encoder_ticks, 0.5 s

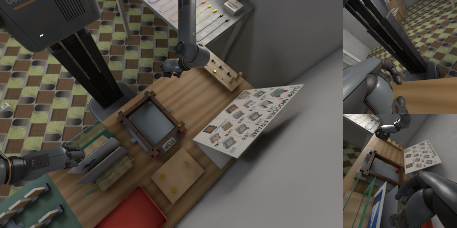R joints 3 65 -1 126 93 -75 -35, 455 -258 245, 0 1 -100, 34 94 1, 31, tips 17 23 123, 26 70 125, 6 70 124, -13 40 67. L joints 25 71 -45 113 104 -90 -108, 370 270 101, -1 -1 -100, 84 54 -1, 13, tips 17 -26 107, 26 -67 109, 6 -44 75, -13 -40 67. Torso joints 759. Base. Camera 697 -61 805, -23 26 -94, 67 74 4
2080,2793,2042,3480,3103,1195,1646,31,17,23,123,26,70,125,6,70,124,-13,40,67,2335,2852,1537,3330,3228,1029,815,13,17,-26,107,26,-67,109,6,-44,75,-13,-40,67,759,0,0,2048

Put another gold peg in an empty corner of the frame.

2080,2793,2042,3481,3102,1195,1646,30,17,24,124,26,71,125,6,71,124,-13,40,68,2307,2911,1526,3188,3226,985,572,13,17,-26,107,26,-66,109,6,-44,74,-13,-40,66,759,0,0,2048
